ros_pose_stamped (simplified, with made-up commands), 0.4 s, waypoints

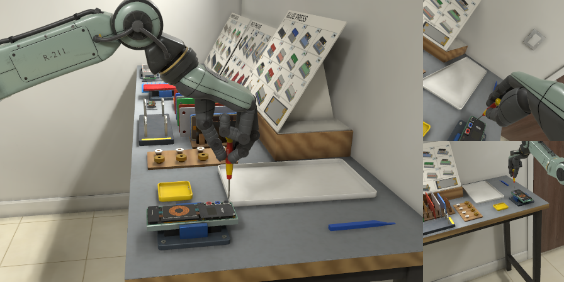R 630 -211 148, 8 0 -100, 91 -42 7, 1, tips 21 45 148, 31 67 151, 8 63 150, -14 51 69. Base. Camera 245 -787 425, 49 80 -35, 85 -52 0
pose: {position: {x: 0.6298, y: -0.2109, z: 0.1479}, orientation: {x: 0.841, y: 0.539, z: 0.036, w: 0.020}}
gripper: {position: 0.0008}
thumb: {thumb_x: 0.0214, thumb_y: 0.0450, thumb_z: 0.1484}
index: {index_x: 0.0309, index_y: 0.0670, index_z: 0.1505}
middle: {middle_x: 0.0075, middle_y: 0.0629, middle_z: 0.1496}
ring: {ring_x: -0.0135, ring_y: 0.0508, ring_z: 0.0695}
base: {forward: 0.0000, left: 0.0000, turn_left: 0.000}

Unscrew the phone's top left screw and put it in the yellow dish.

pose: {position: {x: 0.6322, y: -0.2085, z: 0.1475}, orientation: {x: 0.943, y: 0.331, z: 0.027, w: 0.031}}
gripper: {position: 0.0000}
thumb: {thumb_x: 0.0224, thumb_y: 0.0507, thumb_z: 0.1467}
index: {index_x: 0.0293, index_y: 0.0605, index_z: 0.1483}
middle: {middle_x: 0.0077, middle_y: 0.0630, middle_z: 0.1496}
ring: {ring_x: -0.0135, ring_y: 0.0509, ring_z: 0.0699}
